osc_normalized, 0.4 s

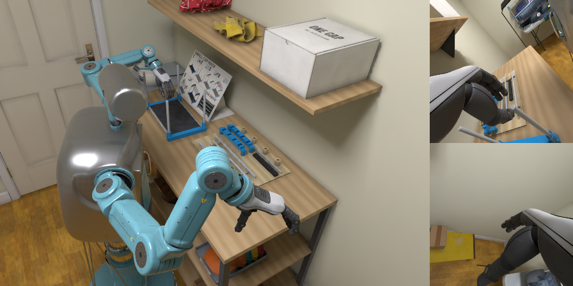R 439 -515 512, 9 -1 -100, 98 -17 9, 96, tips 15 -12 123, 21 106 124, 4 106 125. L 245 489 277, 12 -18 -98, -60 77 -22, 28, tips 15 -25 124, 24 -68 125, 6 -68 125. Base. Camera 234 -960 1122, 14 77 -62, 99 -15 4

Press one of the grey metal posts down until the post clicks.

[0.000, 0.000, 0.000, 0.000, 0.000, 0.000, -1.00, 0.000, 0.000, 0.000, 0.000, 0.000, 0.000, 0.000, 0.000, 0.000, -0.037, 0.010, 0.016, -0.129, -0.017, -0.007, 0.42, 0.000, 0.000, 0.000, 0.000, 0.000, 0.000, 0.000, 0.000, 0.000, 0.000, 0.000, 0.000]
